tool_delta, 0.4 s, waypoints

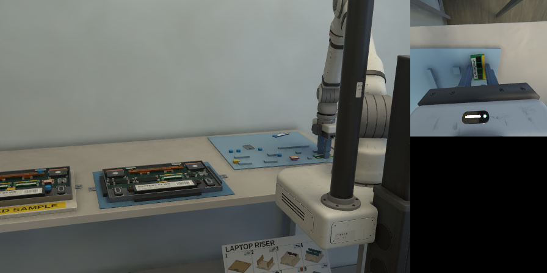R 438 591 1711, 0 100 0, 33 0 -94, 29. Base. Camera 1430, 0 30 95, 100 -1 0

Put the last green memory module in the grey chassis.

R472502455500500485494 B500500500
